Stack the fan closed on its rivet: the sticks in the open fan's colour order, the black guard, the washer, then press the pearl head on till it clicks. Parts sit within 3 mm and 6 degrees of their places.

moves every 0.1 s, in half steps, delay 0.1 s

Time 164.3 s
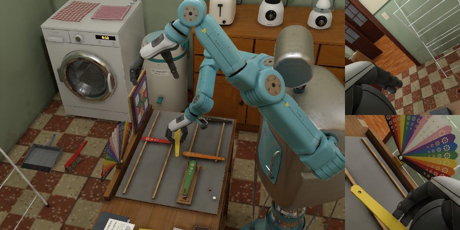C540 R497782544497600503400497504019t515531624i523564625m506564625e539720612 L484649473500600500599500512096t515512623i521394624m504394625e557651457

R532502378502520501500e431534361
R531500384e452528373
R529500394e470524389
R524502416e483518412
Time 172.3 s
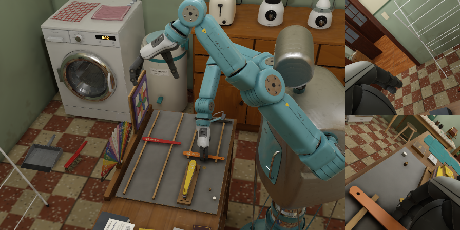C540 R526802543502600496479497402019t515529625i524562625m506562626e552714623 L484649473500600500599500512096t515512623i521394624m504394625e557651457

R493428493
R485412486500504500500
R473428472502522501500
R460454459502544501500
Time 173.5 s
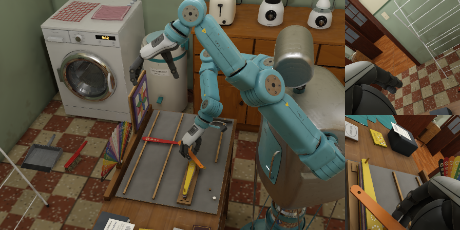C540 R509782525498600500411498455018t515529624i524562625m507562626e536720609 L484649473500600500599500512096t515512623i521394624m504394625e557651457

R490502443503572502500e441544371
R495502435503572502500e455544358
R501504436503558502500
R504506447502536501500
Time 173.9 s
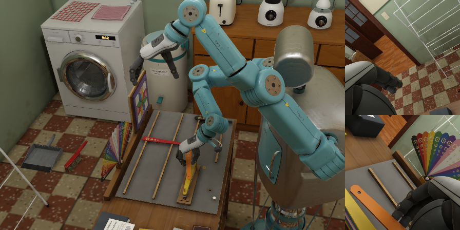C540 R506782513496600503400496506018t515529624i524562625m507562626e523729583 L484649473500600500599500512096t515512623i521394624m504394625e557651457

R502508468502516501500
R500506486
R499502494500500500500
hold
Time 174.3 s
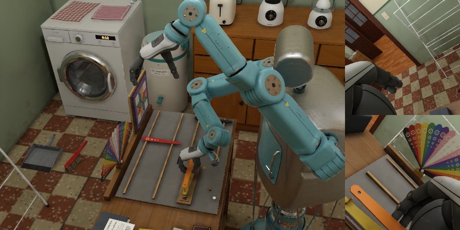C540 R507783505496600504403495522018t515529624i524562625m507562626e522733569 L484649473500600500599500512096t515512623i521394624m504394625e557651457

hold
hold
R499512502
R499522502500498500500
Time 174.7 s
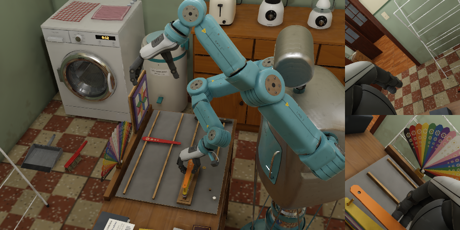C540 R507783505497600504403496522018t515529624i524562625m507562626e522733569 L484649473500600500599500512096t515512623i521394624m504394625e557651457

R499522502
R500516500
R500510500
hold
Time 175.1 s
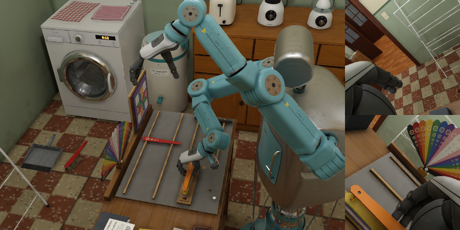C540 R506787505497600504402496521018t515529624i524562625m507562626e523735570 L484649473500600500599500512096t515512623i521394624m504394625e557651457

R500500500
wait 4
R498498499
Rt501505499m499496498
hold
hold
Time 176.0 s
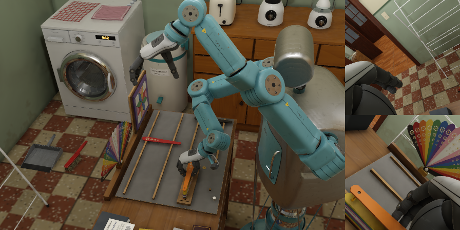C540 R506787505497600504402496521018t515529624i524562625m506562626e523735570 L484649473500600500599500512096t515512623i521394624m504394625e557651457

R500504500
R500508500500498500500
R500510500
R500508500
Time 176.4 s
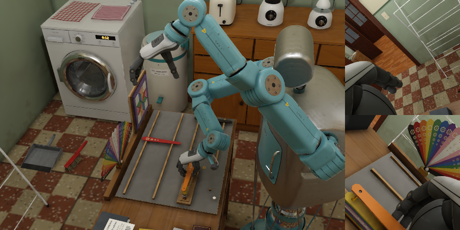C540 R506788505497600504402496521018t516529624i524562625m506561625e523736570 L484649473500600500599500512096t515512623i521394624m504394625e557651457

hold
hold
hold
R503494499
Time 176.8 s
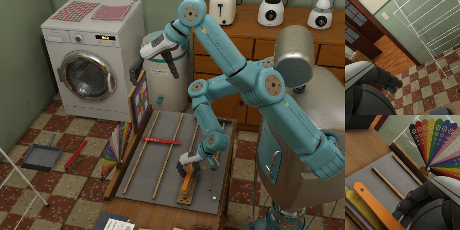C540 R506789505497600504402496521018t516529624i524562625m506561625e523736570 L484649473500600500599500512096t515512623i521394624m504394625e557651457

R502488501
R500490500
hold
hold
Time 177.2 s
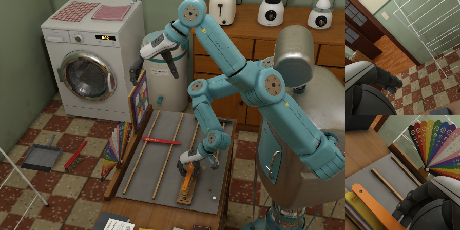C540 R507787505497600504402496520018t516529624i524562625m506561625e523735570 L484649473500600500599500512096t515512623i521394624m504394625e557651457

R497500501500496500500t499506499
R497500501500494500500
R499500502500494500500e497490505
hold
